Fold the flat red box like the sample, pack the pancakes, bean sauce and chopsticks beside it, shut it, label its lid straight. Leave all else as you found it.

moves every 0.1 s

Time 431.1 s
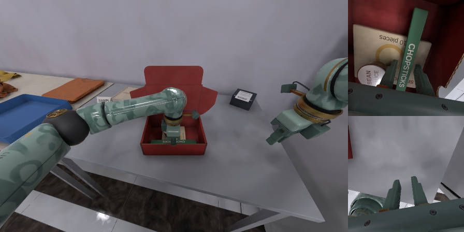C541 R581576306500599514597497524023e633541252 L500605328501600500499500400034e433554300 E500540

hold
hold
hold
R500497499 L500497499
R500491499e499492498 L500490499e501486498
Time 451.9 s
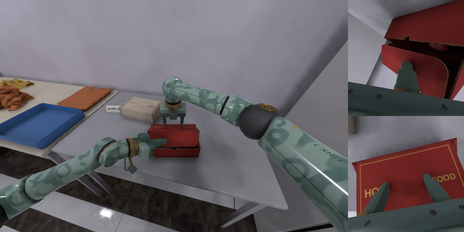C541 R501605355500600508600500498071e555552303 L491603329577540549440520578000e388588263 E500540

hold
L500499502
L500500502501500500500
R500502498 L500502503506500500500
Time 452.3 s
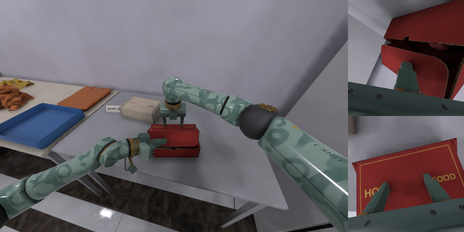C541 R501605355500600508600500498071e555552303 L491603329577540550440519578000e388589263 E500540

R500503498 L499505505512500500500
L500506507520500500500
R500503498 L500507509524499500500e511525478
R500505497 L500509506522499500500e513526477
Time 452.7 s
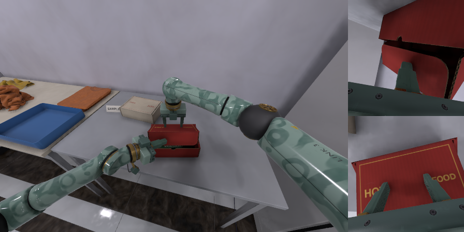C541 R501606355500600508600500498070e555552303 L491605331577528557440502580000e390595256 E500540

R501507496 L499511503516499500500e512521480
R500507496 L499511500509499500500e508513485
R500508496 L500512498e506508489
R501509495 L500513496499500500500e505507491
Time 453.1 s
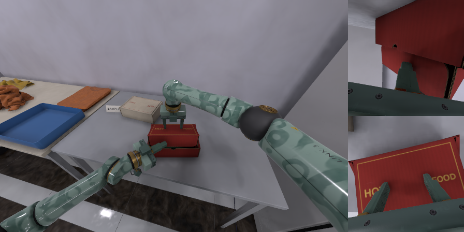C541 R501608353500600508600500498071e556553303 L491610330577516562440486579000e393601249 E500540

R501509495 L499512494497500500500e504507490
R501508496 L499504487493499500500e503508485
R500507497 L497495480489499500500e501506480
R500509497 L485488475485500500500e488496480
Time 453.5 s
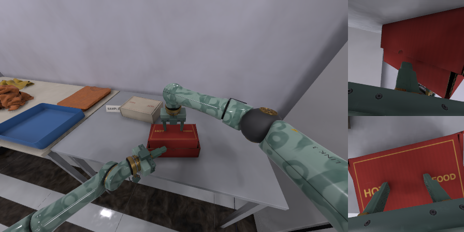C541 R501611352500600508600500498071e557555302 L490612324577522560440493579000e394604243 E500540

R500511497 L470482475482500499500e470479485
R500512497 L461479476481500499500e458464490
R500510498 L461479478482500500500
R501509499 L475486485488500500500
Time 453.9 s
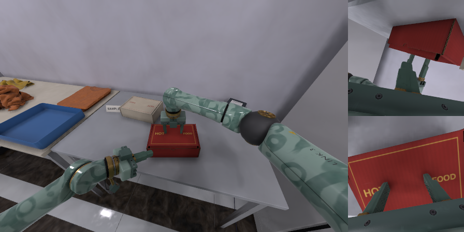C541 R501615351500600507600500499070e557557302 L476604314577536553439513578000e379591237 E500540

R501507499
R500506499
R500505499
hold
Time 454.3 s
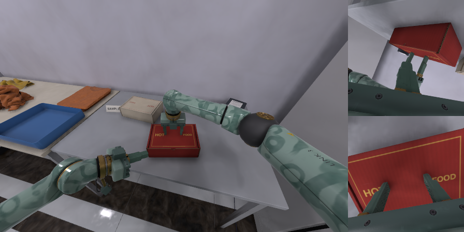C541 R501617351500600507600500499070e557558302 L473603313577538552439516578000e377588237 E500540

L499499500
hold
hold
R509485502501498498497 L499500503504510507510
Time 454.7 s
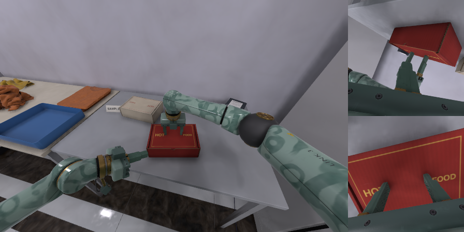C541 R501617351500600507600500498070e557558302 L473603313577538552439517578000e376588237 E500540

R520472506503495495493 L497500507509520515508
R536477513506490490500 L494500510511524518500
R549492516507486486495 L494501509511524518504
R555499518508485484500 L494500509511524517500
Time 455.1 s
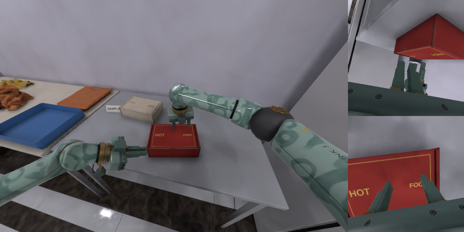C541 R512609354510599514599489509058e565554302 L472603316580548536461496592008e373577250 E500540

R556501519509485484495 L494500509511524517503
R556501519509484484500 L493500509511524518500
R555501519508484484495 L493501509511524518504
R554500519509484484500 L493501510511524518500
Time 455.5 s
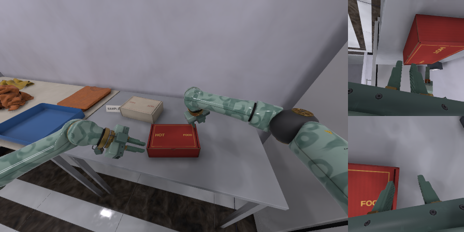C541 R539610363529590531587462530048e578554300 L469603321574566515504473596017e376573262 E500540

R554500518509484484495 L492501511511524518503
R554500518509484485500 L492500511511524518500
R554500519509485485495 L492500510511524518503
R553500519509485484500 L491500511512524518500
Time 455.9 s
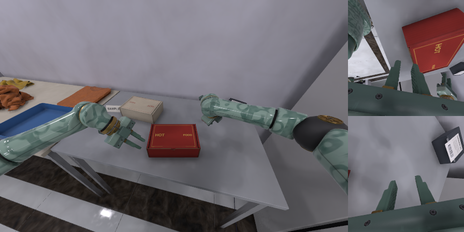C541 R562610371539578550568439542038e593556295 L466603325558581504544465583023e382566273 E500540

R552499518509484484495 L490500512512524517503
R553499518509484484500e530498483 L490500512511524518500
R552499518509484485495 L491499512511523518504
R551499519509484485500 L491499513511523518500
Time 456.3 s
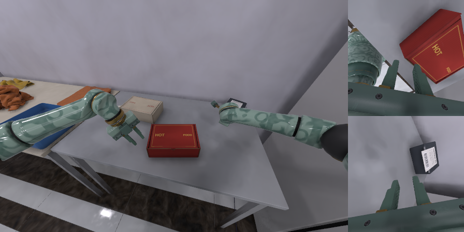C541 R584610379541561568541421546028e605556288 L462604331536593502577469556030e387558282 E500540

R547499517508485485500 L491499513511524517503
R530499510505490491500 L491499514511524517500
R511499503502496497500 L490498514511523518503
L490498514511523518500
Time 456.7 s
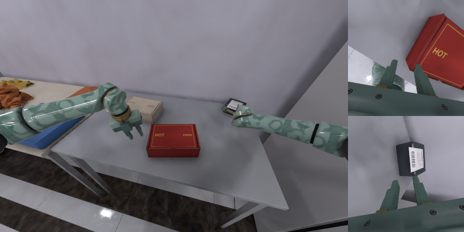C541 R598610383538550578522414545028e611556283 L458603336516598508595482525036e392550288 E500540

L491497514511522516500
L495498509507514510500
hold
hold
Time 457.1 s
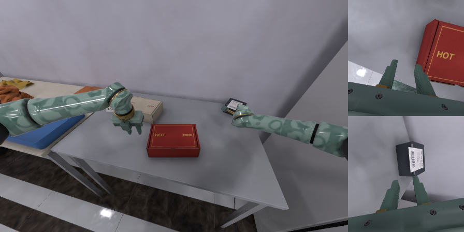C541 R598610383538550578522413545028e611556283 L455603341501598518600500499036e395546290 E500540

hold
L500499499500500500500 B501500500
B505500500
B511500500
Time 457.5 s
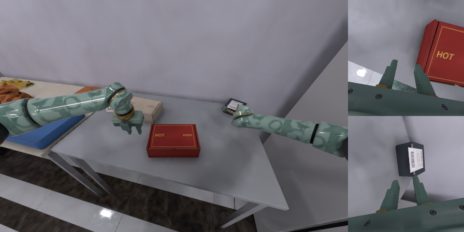C541 R598609383538550578522413545028e611556283 L455602341500598518600500499036e395546291 E500540

B516500501
R500501501 L500501501 B518501501
B518501501
B516500501
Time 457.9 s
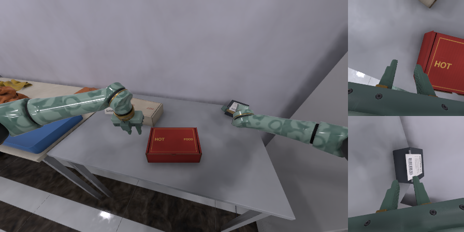C541 R598610383538550578522413545028e611556283 L455603341501598518600500499036e395546290 E500540

B512500501
B506500500
hold
hold
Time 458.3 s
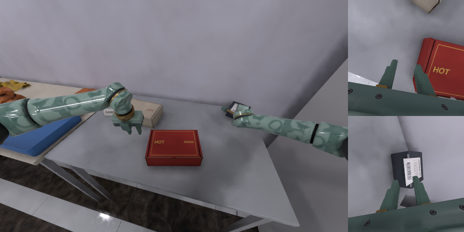C541 R598610383538550578522413545028e611556283 L455603341501598518600500499036e395546290 E500540

hold
hold
hold
hold
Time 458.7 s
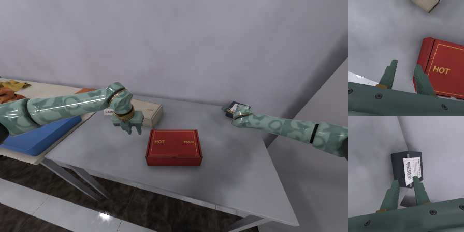C541 R598610383538550578522413545028e611556283 L455603341501598518600500499036e395546290 E500540

R501500500502500499500
R505508505511498495500
R509516510521496491500
R510518512524495491500
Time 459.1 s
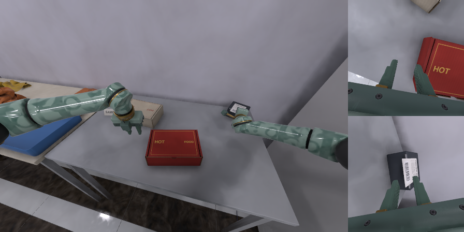C541 R600613386540535585515406531028e610562282 L455603341501598518600500499036e395546290 E500540

R509515513521496492500
R508509514513497495500
R506504515
R506500516502499499500
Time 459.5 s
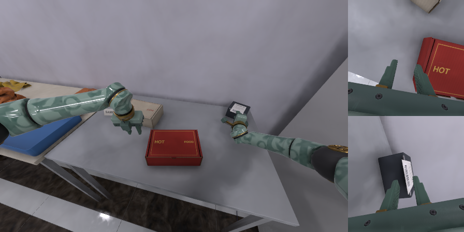C541 R604617392538514592506401513028e603571284 L455603341501598518600500499036e395546290 E500540

R506500514501500499472
R504500508
R501499503
hold
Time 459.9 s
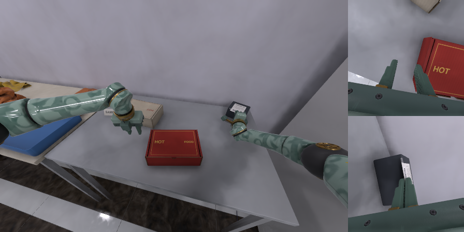C541 R605616396538512592506401511000e599572286 L455603341501598518600500499036e395546291 E500540

hold
hold
hold
hold
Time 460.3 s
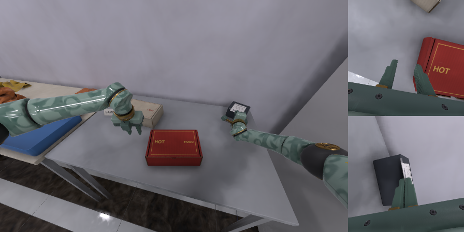C541 R605616396538512592506401510000e599572286 L455603341501598518600500499036e395546291 E500540

R495499494e506494499
R490497487
R486494481
R486490481499500500500
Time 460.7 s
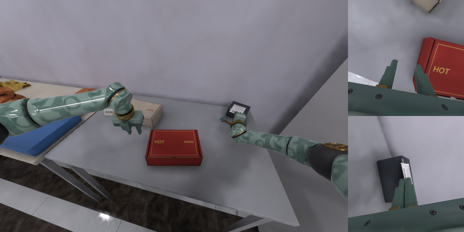C541 R603616392538513592505401511000e603570284 L455602340501598518600500499036e395545290 E500540

R485486481
R484481480
R485470481
R486463481e517484491
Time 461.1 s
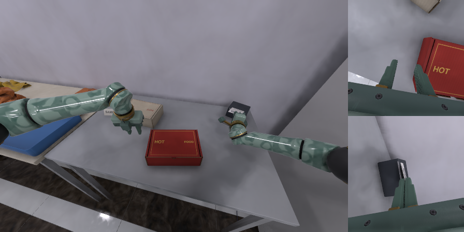C541 R595608383538514592506401513000e610567280 L455602341501598518600500499036e395545290 E500540

R486473471501496500500e521487485
R484490457501493500500e524494477
R484498449502492500500e524499473
R483498448502491500500e521499473
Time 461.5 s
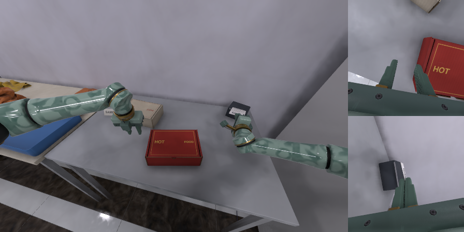C541 R589601370532514594505401513000e619564271 L455603341501598518600500499036e395546290 E500540

R480499449501490500500e518500474
R477500450501490500500e514501478
R470500454502490500500e508504485
R463500459502490500500e502507492
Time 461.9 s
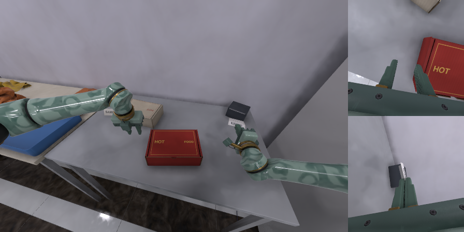C541 R578601347517512598502401511000e626564262 L455602341501598518600500499036e395546290 E500540

R456499467502490500500e494511502
R450500474502490500500e488515510
R446500482501490500500e481519517
R444500488501491500500e477520521
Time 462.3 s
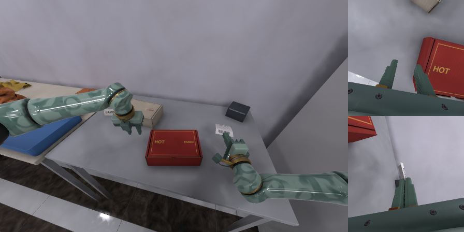C541 R557602336502510599501400510000e621570266 L455603341501598518600500499036e395546290 E500540

R444500490501491500500e473520522
R444499490501491500500e470519522
R444500490501491500500e468518521
R444500490501491500500e466517519
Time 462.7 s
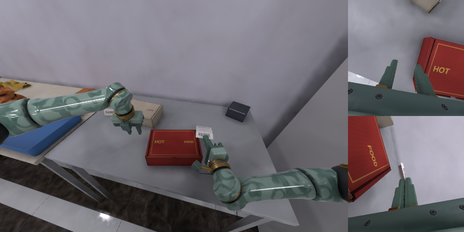C541 R534602333490509599499400509000e608578275 L455603341500598518600500499036e395546290 E500540

R444500490501491500500e465516518
R445500490501490500500e464514517
R444500490501490500500e462512516
R448500491501491500500e463509513
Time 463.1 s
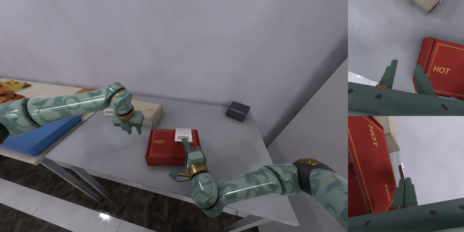C541 R510602329477507597498400507000e593585282 L455602341500598518600500499036e395545290 E500540

R467500493e476505508
R489500496500498500500
hold
hold
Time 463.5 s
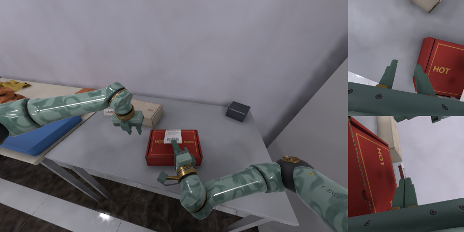C541 R501602327472507596498400507000e586586284 L455603341501598518600500499036e395546290 E500540

R500499500
hold
R500505500 L511500502
R500516501 L531502506
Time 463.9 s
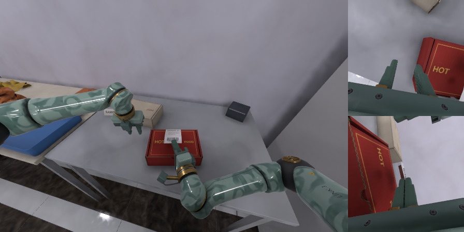C541 R501603328472507596497400507000e587586284 L457603341501598518600499499036e396546291 E500540

R501522500 L547504509
R501521500 L552504510
R501516499 L551504509
R500514497 L551504509
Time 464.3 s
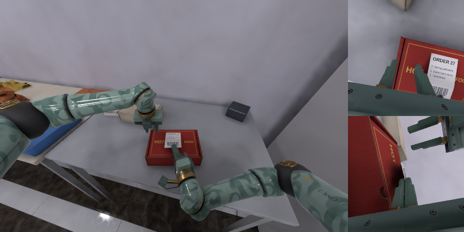C541 R501612328472507596498400506000e586589282 L477604345500598518600500499036e414546300 E500540

R501510497 L551504509
R501505499 L551505509e549507509
Re500497503 L542511508e542511505
L527521505e527516500
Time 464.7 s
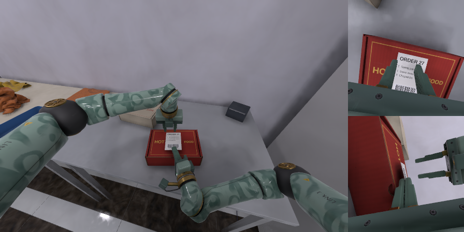C541 R501614327472507596498400506000e585590282 L498607348500598517600500499036e434549304 E500540

L512525503
L503521501
L500512500
hold
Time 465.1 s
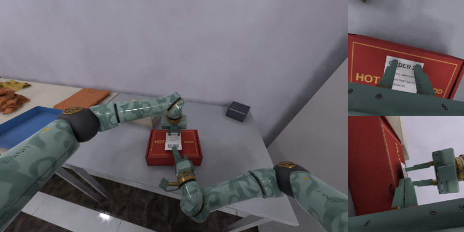C541 R502614327472507596498400507000e585590282 L501616349500598518600500499036e438554303 E500540

hold
hold
R499497500500499500512 L500502500
R499494498
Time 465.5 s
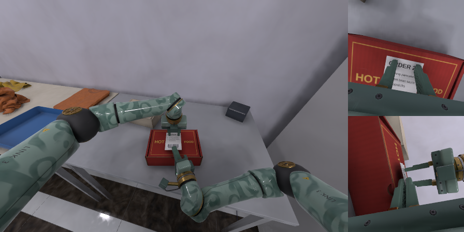C541 R502613328472506596498400506011e585589283 L501616349501598518600499499036e438554304 E500540

R500498487
R500498475
R500499465
R500500466500501500528e498516486
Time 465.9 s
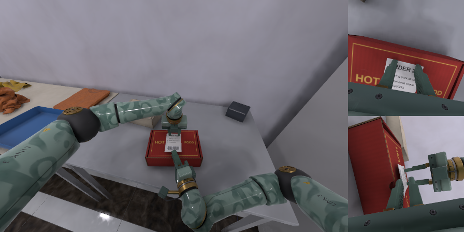C541 R501613319471507595497400507012e586593279 L501616349500598518600500499036e438554304 E500540

R500505478
R500509492
R500507506 L499502499
R500503513 L498503496
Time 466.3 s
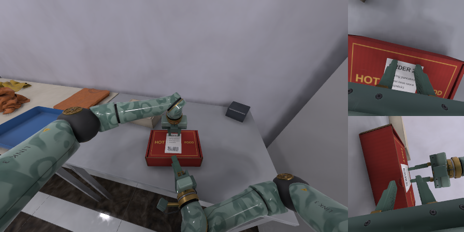C541 R501615314472507596497400507040e585596276 L501616349501598518600500499036e438554304 E500540

R500500510 L498503489
L499503482
L500503477
R500499502501500500500 L500503475
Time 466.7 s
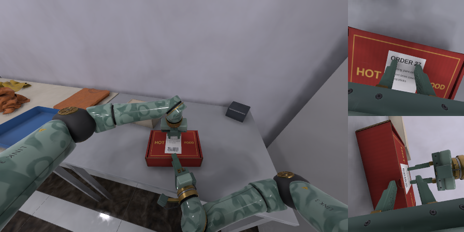C541 R501616316472508596497400507040e585595277 L501616344500598519600500499036e435554303 E500540

L499504474
L499504474
L499504473
L500504473
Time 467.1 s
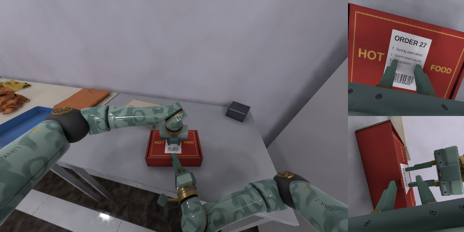C541 R501616316472507596497400507040e585595277 L501616335500598520600500499036e431554303 E500540

L500504476
L500504478e495507498
L499504484498500500500
L500503490
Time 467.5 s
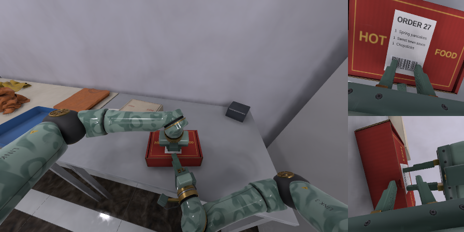C541 R501616316472507596497400507040e585595277 L500617327500598520600500499036e429555303 E500540

L500503494
hold
hold
hold
R510498492500501500500 L498490498
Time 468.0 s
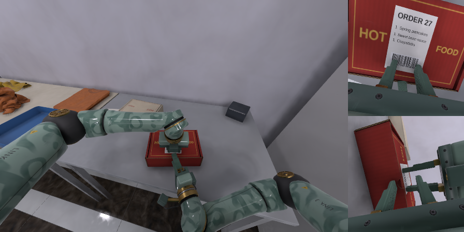C541 R501616316472507596497400507040e585595277 L501617326500598519600500499036e429555303 E500540

R522496484500502500500 L495478498499500500503
R536495484499504500500e528496488 L481473500
R545494489499505500500e535489487 L465479500501500500504
R549493493499505500500e540485485 L455484501
